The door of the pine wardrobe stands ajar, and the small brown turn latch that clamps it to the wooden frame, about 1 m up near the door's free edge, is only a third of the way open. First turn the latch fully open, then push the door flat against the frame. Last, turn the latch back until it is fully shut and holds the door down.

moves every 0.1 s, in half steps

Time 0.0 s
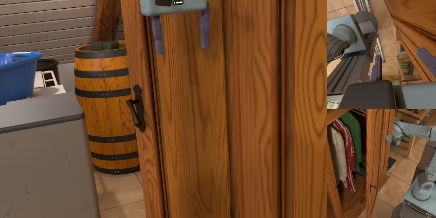C517 R502525413500600500595500530072e430471375

hold
B496500500
B487500500
B474500500
B461500500
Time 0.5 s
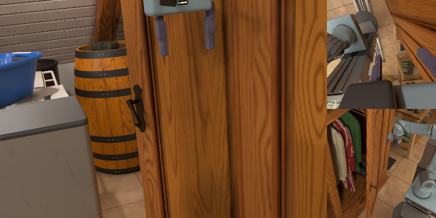C517 R504525406500600500595500530072e431471370

B451500500
B445499500
B442499501
B441500501
B444500500
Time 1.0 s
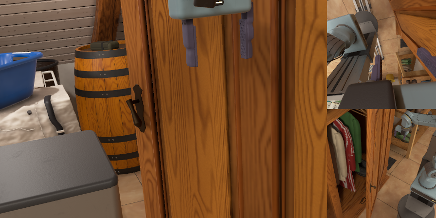C517 R514525376500600500595500530072e441471342

B448500500
B456500500
B468500500
B480500500
B492500500
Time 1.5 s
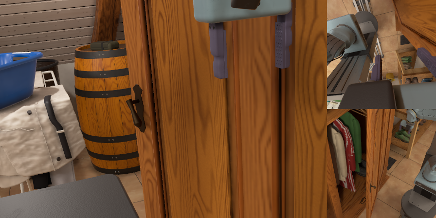C517 R520525358500600500595500530072e447471321

hold
hold
hold
hold
hold
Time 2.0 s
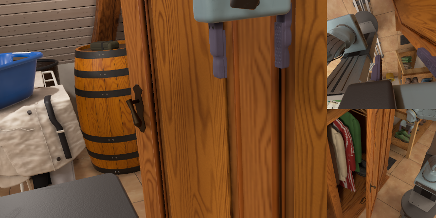C517 R519525359500600500595500530072e447471321

R493502525503506495467
R485504553507514486500
R477508576510518481500
R472510589513520478500
R468514597516520476500
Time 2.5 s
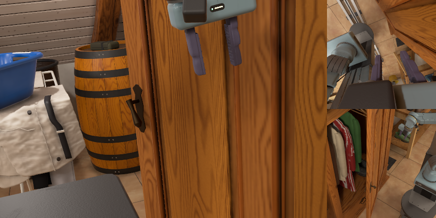C517 R514527377516598507597483516039e445472319

R467516598517520474500
R467520596517518474500
R468524594519516473500
R467528593522514473500
R466528591523512475500
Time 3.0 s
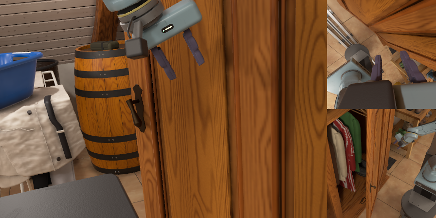C517 R505533403542589519590458496039e445471323

R468528584521510476500
R469532580520508477500
R471532570521506479500
R472532568523506480500
R472532565521506482500
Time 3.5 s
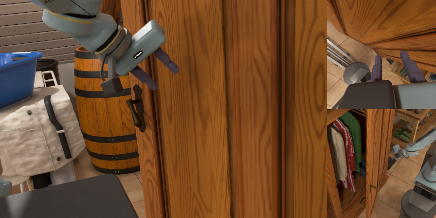C517 R498541422560574531580443482039e448471334

R472536565521504482500
R472536565524502482500
R470538563527502482500
R470542566527502482500e530518588
R469544567528502481500e531526598
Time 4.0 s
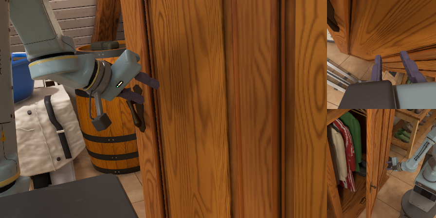C517 R489553442573552544567435465039e455473355

R467546566531500481500
R463548567534498481500
R468548563532498482500
R468550560534498484500
R466550559532498485500
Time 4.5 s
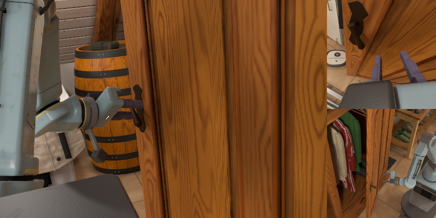C517 R480566460579523557557439446039e457486384

R467552556533498487500
R469550549532498488500
R472542541528498489500
R478532530522498491500
R489518515
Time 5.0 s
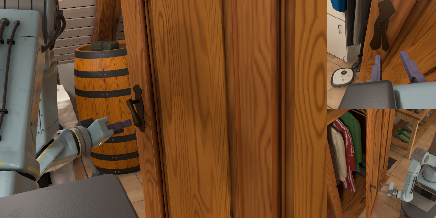C517 R472578471579500561553449433039e448504407

hold
hold
R502500499500500500500
R504500505
R519500518501500502500
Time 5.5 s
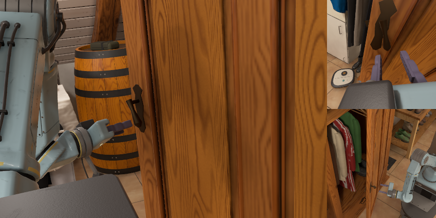C517 R473578472579500561553449432039e448505408

R533500532503500503500e505506506
R536500532
R530498525
R527498516
R522498510500500500461
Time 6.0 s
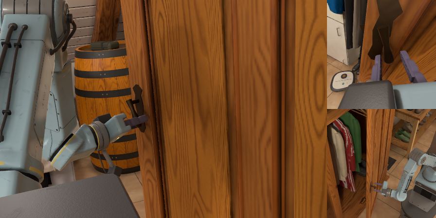C517 R482577479579500561553450432039e451506409

R511498504
R507498499
hold
hold
hold
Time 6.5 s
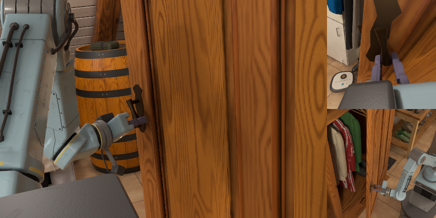C517 R483577479579500561553450432021e452506409

hold
R505496496489500491500
R509492489477500480500
R509490486470498475500
R508490488472498477500
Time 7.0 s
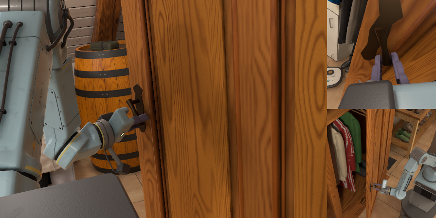C517 R485576477579500561545432442021e451505408

R508488488473500478500
R509488489470500478500
R508486491470498478500
R505486490473498478500
R505484490473498478500
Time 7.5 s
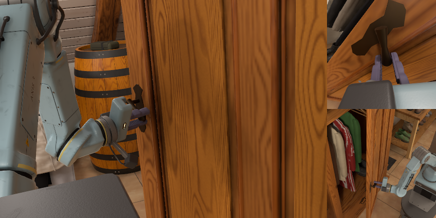C517 R487573474579500561528411464020e448502405

R505484493473500478500
R505482493473500478500
R503482495473498478500
R502480496472498480500
R500480497472500480500
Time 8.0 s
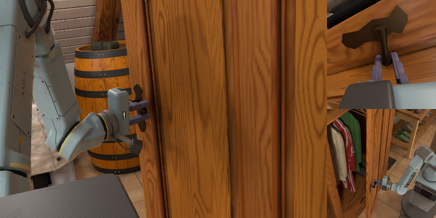C517 R489569472579500561508401490020e445498401

R500476497473500478500
R499478498474498480500
R497484500487498488500
hold
hold
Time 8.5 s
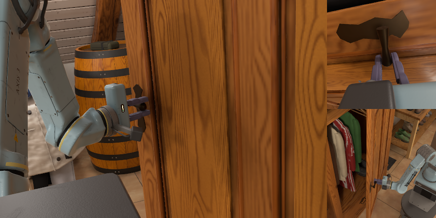C517 R489567472579501561497400505020e443496399

R516492515502504499500e515506508
R538494531503508500500
R564496548506512500500
R579496556507514502500
R587496559508516503500
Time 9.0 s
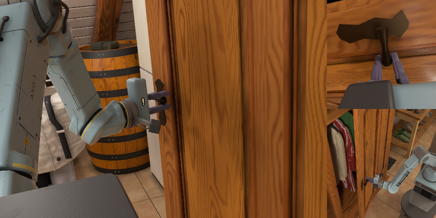C517 R504567482585501553498400505020e449501405

R590496557508516503500
R592496553508516503500
R590498548508516501500
R586498544507516502500
R581498538506514500500
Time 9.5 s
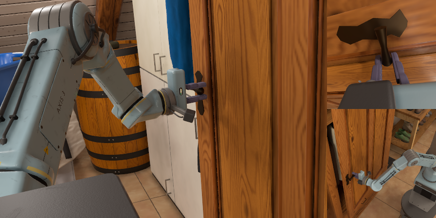C517 R528567496592501539500400502021e461514414

R569498530504512499500e541544522
R557498522504510499500
R543498515503508500500
R532498512503506500500
R524498509503504500500
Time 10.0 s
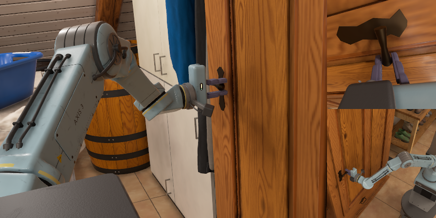C517 R541567501595501532500400501020e469524419

R519498507
R511498504504502499500
R511498504
R511498504502502499500
hold
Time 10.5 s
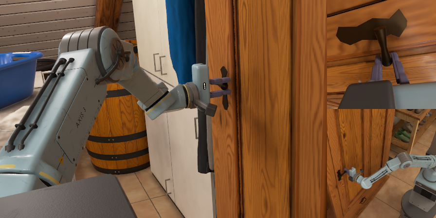C517 R543567502595500530500400500021e470526420

hold
R507508505517500504500
R504516507532500509500
R502522509539500514500
R502522509539500514500
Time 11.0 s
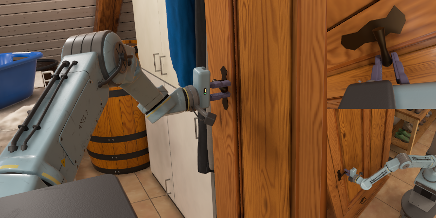C517 R543569503595500530507403478021e471528421

R502522511539500514500
R502522511536500514500
R501520513536500514500e517520507
R500520516537500512500e517524507
R499520517537500512500
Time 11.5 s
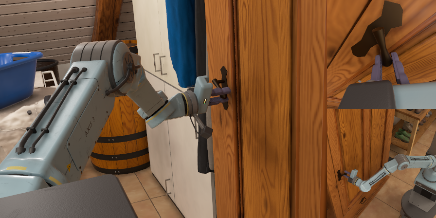C517 R542573505595500531516415449021e474532422

R499518520537500512500
R497518521536500514500
R497516521536498514500
R497514524536498514500
R497512524535498512500
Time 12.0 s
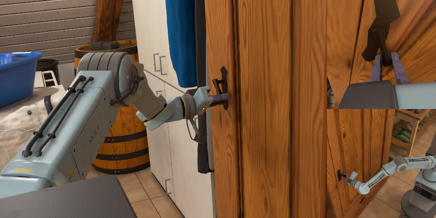C517 R541576508595500530524441423021e475537424

R496510525535498512500
R497508527536498514500
R495506528536498514500
R497502527535500512500
R496500525535500512500
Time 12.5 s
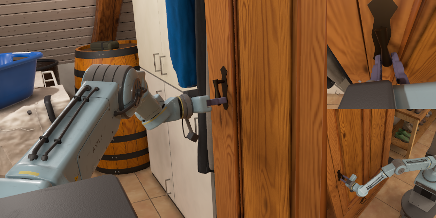C517 R539577514595500530529478407021e476544426

R496498525536498511500
R496496525536498511500
R496494522533498511500e509526508
R499496517519498507500
R499498517508496503500
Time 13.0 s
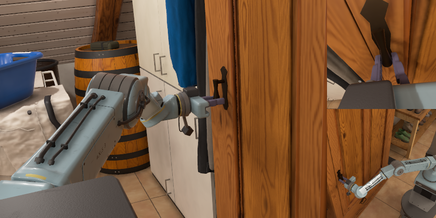C517 R539577517596500529529505404021e477549427

R499498517503496500500
hold
hold
R498500515502494499540
R493500514502494499540
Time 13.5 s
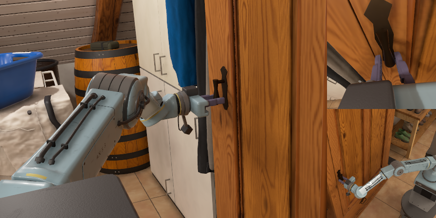C517 R538576518595500531530506405031e476549427

R482504497500498500540
R466500485500500500536
R438500478
R417502472
R404500467
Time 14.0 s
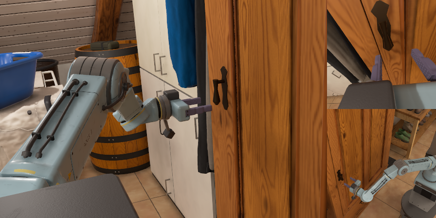C517 R522576513595500531531506405063e469540426

R410500467
R424500474
R443500481e473478494
R472502490
R492500497
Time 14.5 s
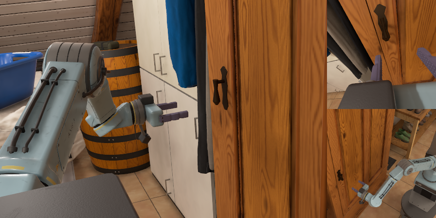C517 R507577508595500531531506405072e460532425

hold
hold
hold
hold
hold
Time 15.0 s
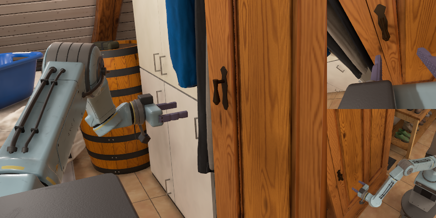C517 R507576508595500531531506405072e460532425

hold
hold
hold
hold
hold
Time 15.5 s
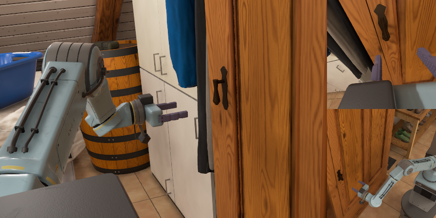C517 R507576508595500531531506405072e460532425

done
